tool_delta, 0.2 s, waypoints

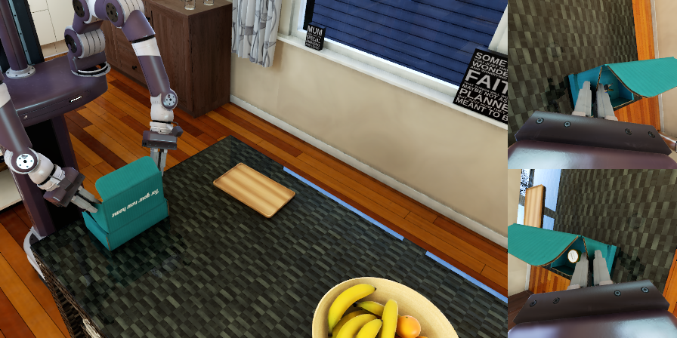R -397 819 804, 58 80 13, -31 36 -88, 12. L -252 820 962, -7 81 -58, -84 -36 -41, 11. Base. Camera 989, 4 64 77, 100 -6 0

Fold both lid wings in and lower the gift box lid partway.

R496492506502507521497 L496508506498506479497 B500500500
